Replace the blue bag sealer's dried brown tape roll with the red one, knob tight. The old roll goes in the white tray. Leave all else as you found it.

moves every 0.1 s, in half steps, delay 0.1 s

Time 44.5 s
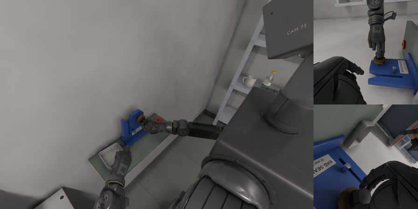C539 R497646388425499566436522427023t511522604i520557605m505558605r491536547l482535543e618637368 L472644334458550576443550435061t513511603i513411604m505464563r491466555l482468550e489614216

R504498502594502415500
R504498502594502415500e427512500
R503498500594502415500e420510497
R503498500596502413500e417512482
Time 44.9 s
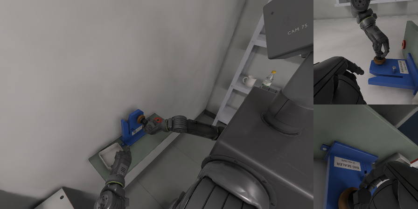C539 R497646388425500566465585461023t511521604i520556605m505558605r491536547l482535543e608639367 L473644334458550576443550435061t513511603i513411604m505464563r491466555l482468550e489614216

R503498500596502413500e421518450
R503498500592502416500t503518495e431522409
R503500498579502428500e449520399
R503500498560500443500e466512416
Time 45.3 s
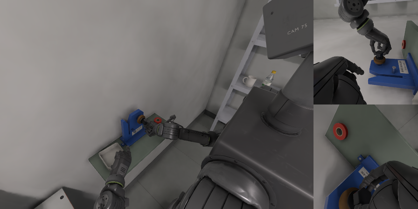C539 R497645388425499566515597519023t511521604i520556605m505557605r491536547l482535543e595642360 L472644334458550576443550435061t513511603i513411604m505464563r491466555l482468550e489614216

R507500495541500461500e484506445
R509500496527500476500e493502466
hold
hold
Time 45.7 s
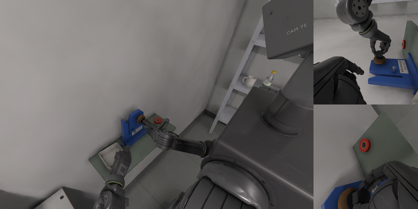C539 R497645388425500566541579546023t512520604i520556605m505557605r491536547l482535543e591644348 L472644334458550576443550435061t513511603i513411604m505464563r491466555l482468550e489614216

hold
R508500497500500500500
hold
hold
R506500498496500505500t501515496i499494498m500495498
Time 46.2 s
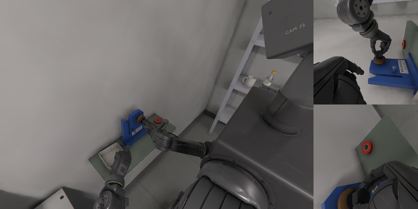C539 R497645388425501566543576548023t513520605i520556605m505557605r491536547l482535543e590644347 L472644334458550576443550435061t513511603i513411604m505464563r491466555l482468550e489614215

R504500499493500507500t500505499i500498499m500498499
R503500500491500509500t500499500i500501500m500501500
R501500502488500511500t500499500i500501500m500501500
R501500502476500522500t500498500i500502500m500502500
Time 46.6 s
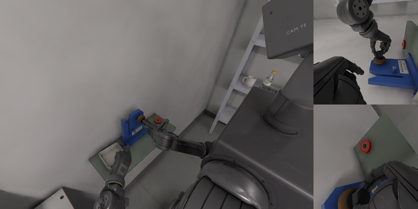C539 R497645388425500567541579545026t512519605i520557605m505558605r491536547l482535543e590644347 L472644334458550576443550435061t513511603i513411604m505464563r491466555l482468550e489614215

R501500502460500538500t501498500i500503500m500502500
R501500502438500558500t501495500i500506500m500506500r500499501l500500501e530502501
R503500500419500576500t501489499i500511500m500511500r500500503l500499503e550498543
R503500500404500587500t501489499i500511500r500500504l500499502e565494569
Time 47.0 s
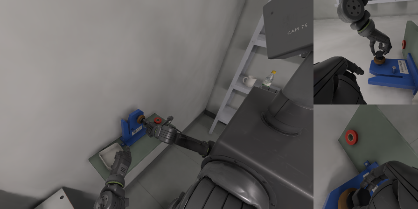C539 R497646388426500567518596520034t512515605i520561605m505562605r491536548l482535543e593644346 L472644334458550576443550435061t513511603i513411604m505464563r491466555l482468550e489614216

R504500499399498590500t500494500r500499502l501498504
R503498498398498591500t500499500r500498504l500500503
R503496498398498591500e573490510
R502496499398498591500r500499504l500500502
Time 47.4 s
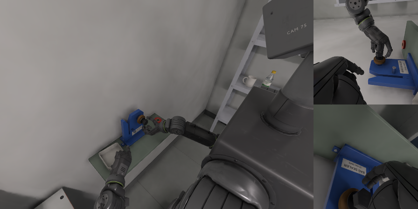C539 R497646388425500567466586461051t513507604i520571605m505570605r491534552l482533548e605643354 L473644334458550576443550435061t513511603i513411604m505464563r491466555l482468550e489614216

R503496500401498592500r500500502
R503496500399500593500r500500502
R504496502398500591500l501500501
R507500507397502589500
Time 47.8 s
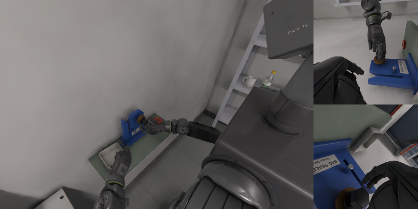C539 R496645387425499566435519426050t513508604i520571605m505570605r491534555l482533549e616640360 L472644334458550576443550435061t513511603i513411604m505464563r491466555l482468550e489614216

R511506512398502588500
R510506510399502590500
R507502503401500592500
R503498498401498592500
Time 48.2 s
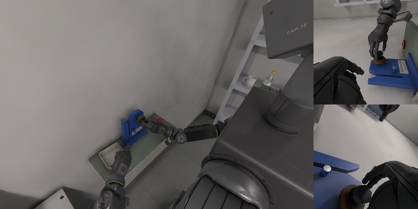C539 R497646389426501567446439442050t513508604i520571605m505570605r491534556l482533550e615633378 L473644334458550576443550435061t513511603i513411604m505464563r491466555l482468550e489614216

R502498496402500590500
R500498497402500590500
R500500497401502592500e429538391
R500500497399502590500
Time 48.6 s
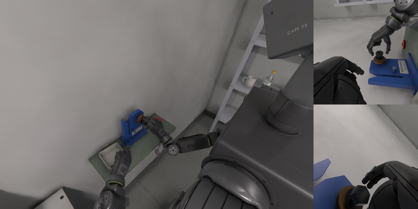C539 R497645389425500566494400494050t513508604i520571605m505570605r491534556l482533550e603639369 L473644334458550576443550435061t513511603i513411604m505464563r491466555l482468550e489614216

R502500496399502590500e440522376
R503500498399502590500
R504500499399502590500
R503500500398502591500e467500445
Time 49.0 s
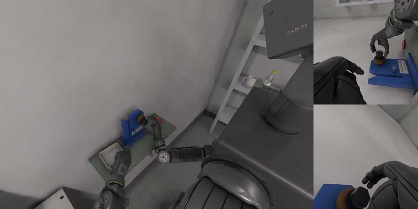C539 R497645388425500566545427551050t513508604i520571605m505570605r491534556l482533550e592644349 L472644334458550576443550435061t513511603i513411604m505464563r491466555l482468550e489614216

R503500500398502591500t500502500e476498480
R501500502399500590500i500498500m500499500e486498498
R502500499398500588500t500503500i500497500m500497500e495498496
R502500499398500588500t500504500i500498500m500498500e504500492
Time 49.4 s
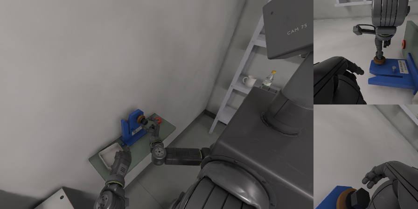C539 R497645389425499566566502575048t513509604i520570605m505570605r491534556l482533550e588644342 L472644334458550576443550435061t513511603i513411604m505464563r491466555l482468550e489614216

R502500496402500586500t500510500i500496500m500496500r500500498l500500499e511502488
R502500499418500575500t500504500i500496500m500496500r501500500l500499500e514502492
R502498499437500556500t500508500i500490500m500491500r501500500
R503498500462500534500t500510500i500488500m500488500r500500501e510500500
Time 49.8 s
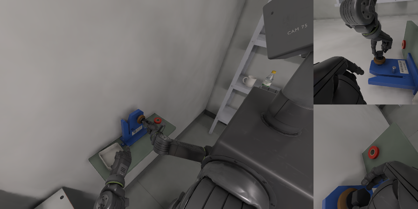C539 R497646388425500566547570553037t513516604i520565605m505565605r492534555l482533549e589644341 L472644334458550576443550435061t513511603i513411604m505464563r491466555l482468550e489614216

Ri500488500m500488500
Rt500501500i500501500m500501500
Rt501507498i500501499m500499498r500500498l500501499
R501500502t502515495i499497498m499496497l501500498
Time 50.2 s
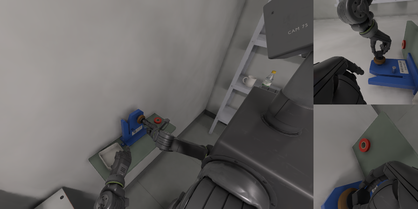C539 R497645388425500566539580545027t512519605i520557606m506558606r492534556l482532550e590644341 L472644334458550576443550435061t513511603i513411604m505464563r491466555l482468550e489614216

R503500500502500496500t502517495i499494498m499494497r500500497
R504500502517500483500t502519494i499491498m500491497l501500498
R504502502536500468500t502518495r500500498l500500498e491500501
R504502502563500444500t501518495m500492498r500500498l500500498e487500502
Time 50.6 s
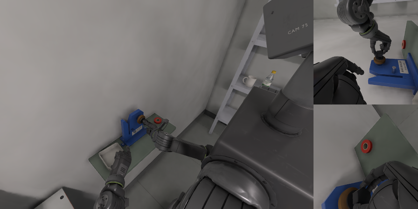C539 R497645388425500566544575549023t513521604i519556604m505557604r492533553l483533547e590644341 L472644334458550576443550435061t513511603i513411604m505464563r491466555l482468550e489614216

R504500502582500425500r500500498l500500498
R504500502596500413500i500493498r500500498e489498508
R504500502601500410500t500519494r500500498l500501498e495498503
R503500500602500409500e502500496
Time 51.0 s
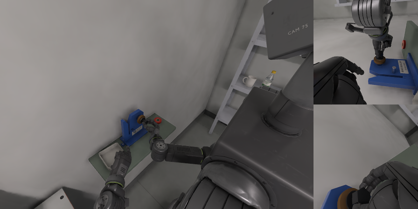C539 R497645388425500566565518574023t514520604i520556605m505556604r492533550l482533545e588644342 L472644334458550576443550435061t513511603i513411604m505464563r491466555l482468550e489614216

R503500500602500409500r500501498e509502496
R503502500602500409500
R503502500602500409500
R503502500602500409500
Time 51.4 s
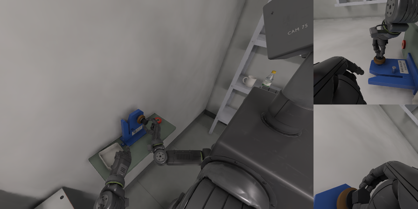C539 R497645388425501566552439560023t514521604i520556605m505557605r492534548l482534544e589644343 L472644334458550576443550435061t513511603i513411604m505464563r491466555l482468550e489614216

R504502502602500409500t499519495r499501499l500501499
R504502502602500409500
R504502502602500409500
R504502502602498409500
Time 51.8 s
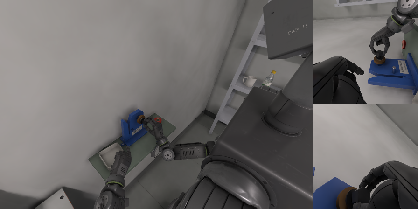C539 R497645388425501567505400507023t514521604i520557605m505558605r491535548l482535543e598643354 L472644334458550576443550435061t513511603i513411604m505464563r491466555l482468550e489614216

R504502502602498409500t498517495m500491497r500501499e576470577
R504500502602498409500
R504500502603498411500
R504500502603498411500
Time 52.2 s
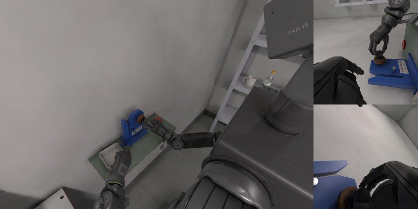C539 R497645388426501567449434444023t513522604i520557605m506558605r491536547l482535543e614638369 L472644334458550576443550435061t513511603i513411604m505464563r491466555l482468550e489614216

R504500502602498409500
R504500502602498409500
R506500501604498408500
R506500501602500409500e479516473
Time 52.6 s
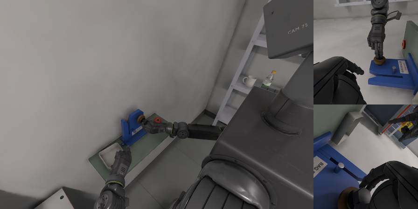C539 R497646388425500566434502425023t511522604i520557605m506558605r491536547l482535543e618636369 L473644334458550576443550435061t513511603i513411604m505464563r491466555l482468550e489614216

R506500501601502410500
R504498502601502410500e442514497
R505498504601502410500t502516495e427512504
R504498502598502410500e418512501
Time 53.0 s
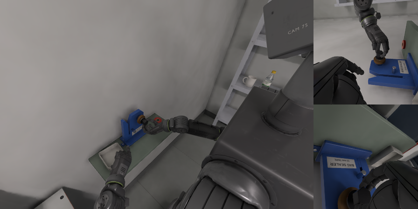C539 R497646388425499566457576452023t511522604i520557605m506558605r491536547l482535543e613639366 L472644334458550576443550435061t513511603i513411604m505464563r491466555l482468550e489614216

R503498500598502410500e413510495
R503498500601502410500t503517495m499490496e415516462
R502498499597502412500e426522412
R503498498582502425500e445522394
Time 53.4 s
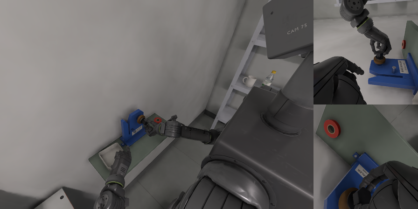C539 R497645388424499566508599510023t511521604i520556605m506558605r491536547l482535543e599641365 L472644334458550576443550435061t513511603i513411604m505464563r491466555l482468550e489614216

R503500498564502441500e464512410
R507502495543502460500e481506442
R508500494527502476500t503518495m499491497e492502464
R509500496514500488500e498502480
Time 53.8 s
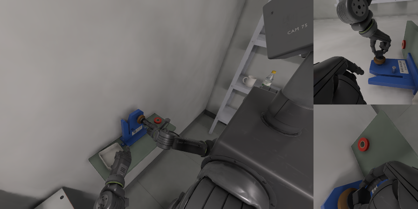C539 R498645388425500566540580545023t512521604i520556605m506558605r491536547l482535543e591644349 L472644334458550576443550435061t513511603i513411604m505464563r491466555l482468550e489614216

R506500498
R504500499502500499500
hold
hold
R506500498
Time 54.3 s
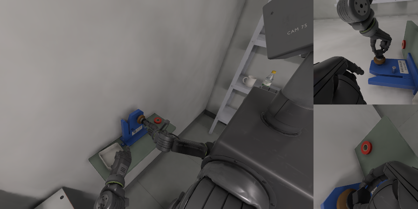C539 R498645387425500566543577548023t512521604i520556605m505557605r491536547l482535543e591644347 L472644334458550576443550435061t513511603i513411604m505464563r491466555l482468550e489614216

R511500495e506502481
R520500491e516502467
R534498489498500501500e528502466
R550492499496500505500
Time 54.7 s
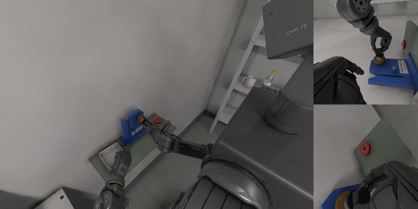C539 R500646386425500566543577548023t512521604i520556605m505557605r491536547l482535543e593644344 L472644334458550576443550435061t513511603i513411604m505464563r491466555l482468550e489614216

R568486516495500506500
R581480543491500509500
R592476565488502511500 Lt500498501i500502501
R598472578486502512500 L506498505t500492502i500508502m500500499l500499499
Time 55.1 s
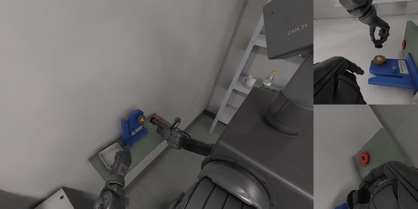C539 R512643390425500566539580545023t512521604i520556605m505557605r491536547l482535543e603644343 L472644334458550576443550435061t513511603i513411604m505464563r491466555l482468550e489614216

R601470581486502515500 L509496513t500498501i500502501l500499500
R602468583486500515500e598470546 L520494532t500496501i500503501
R600470584486500515500e598460546 L531492554t500487503i500511502m500500498r500500499l501500499
R600470584486500512500e605444563 L542488578t499500500i499500500m500499500r501500500l501500500
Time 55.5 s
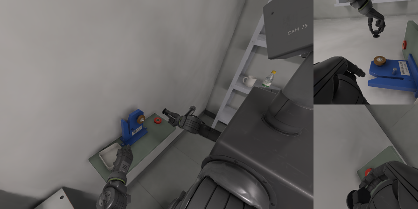C539 R530638405425500566532587537023t512521604i520556605m505557605r491536547l482535543e620641352 L474643338458550576443550435053t513506605i513417606m505464562r491466555l482467550e488615217

R599470582486502512500e615416591 L551484594t500498499i500501499m500500501r500500501
R594470578486502512500e621386606 L558484604t500489501i500510501m500499500r500500499
R584474571488502511500e608378591 L560484607t500503499i500496499m500500501r499500500
R564478553491500509500e576404557 L560484607t500496500i500504500
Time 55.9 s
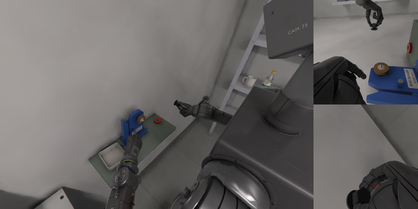C539 R547633420425500566526592529023t512521604i520556605m505557605r491536547l482535543e640627366 L483641355457550576443550435040t513497606i513425607m505463562r492466555l482467550e483621231

R543484533495500506500e546440524 L558482604t501480499i501520499m500500498r500500498l500500499
R523490516 L553484597t500502499i500499499m499500500r501500500l500501500
L549484588t501485499i501512499m500500499r500500499l500500499
L538488568t499515498i499484498m500500501r500500501l500500501
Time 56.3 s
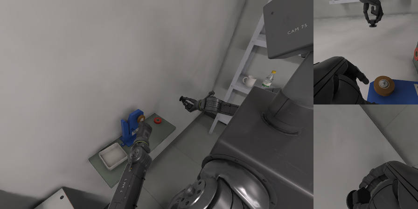C539 R554631426425500566522594525023t512521604i520556605m505557605r491536547l482535543e651613373 L493639373457550576443550435030t513490606i513432607m505463561r492466554l482467549e481627250

L528490547
L513494522m500500501
hold
hold
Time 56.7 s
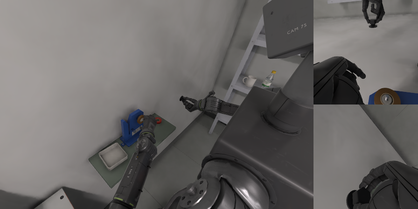C539 R554631426425500566522594525023t512521604i520556605m505557605r491536547l482535543e651613373 L497637382457550575443550435047t512501604i512420605m505463562r492466555l482467550e482629261

hold
hold
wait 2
R499498496
R498498494 L499500496
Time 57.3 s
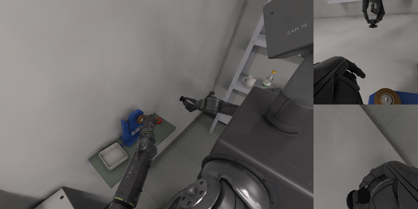C539 R554631426425500566522594525023t512521604i520556605m505557605r491536547l482535543e651613373 L497637382458550576443550435048t512502604i512420605m505463562r492466555l482467550e482629262

hold
hold
hold
L498502504t500499500
L494506509t500497500i500501500
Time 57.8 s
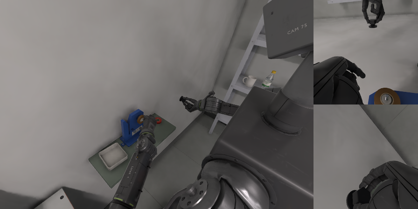C539 R554631426425500566522594525023t512521604i520556605m505557605r491536547l482535543e651613373 L497637381458550576443550435048t512502604i512420605m505463562r492466555l482467550e482629262

L488514521t500498500
L483522531t500498500
Rt501518495i498492498m500492497 L478526538501502502500i500501500
L479526537i500501500
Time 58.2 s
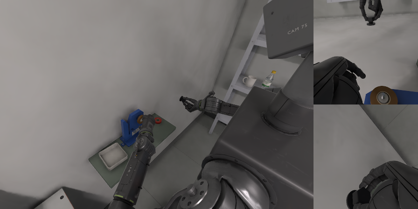C539 R554631426425500566522594525023t512521604i520556605m505557605r491536547l482535543e651613373 L495640385458550576443550435046t512500604i512421605m505463562r492466555l482467550e482629265

L482522530
L486516522t500496500i500503500
L490510514t500491500i500508500
L494504509t500487500i500512500
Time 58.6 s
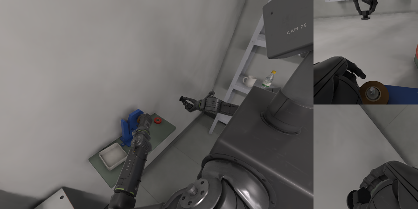C539 R554631426425500566522594525023t512521604i519557605m505558605r491536547l482535543e651613373 L491644391458549576442550436044t512499604i512422605m505463562r492466555l482467550e484630270

Lt500489500i500512500
Lt500497500i500503500
Lt501493500i501506500m500500498r500500498l500500498
Lt501488499i501510499m500500497l501500498
Lr500500497
